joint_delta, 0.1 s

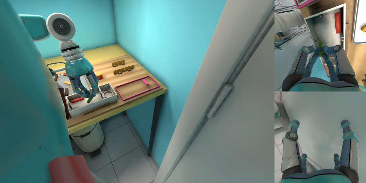R joints -28 7 9 64 110 -28 -46, 189 -365 689, 73 16 -66, 38 -91 20, 126, tips 0 -73 123, 72 0 123, 0 72 123, -72 0 123. L joints -29 51 4 117 70 -80 -63, 192 418 928, -1 -36 -93, -36 87 -33, 15, tips 0 13 121, 10 0 120, 0 -15 121, -16 0 122. Torso joints 637. Base. Head 52 43. Camera 127 65 1236, 45 57 -68, 78 -62 0

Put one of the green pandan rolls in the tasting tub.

Rm500500500 L504497491501494500505486t500500499i499500499m500504498r505500498 B500500500 E500499
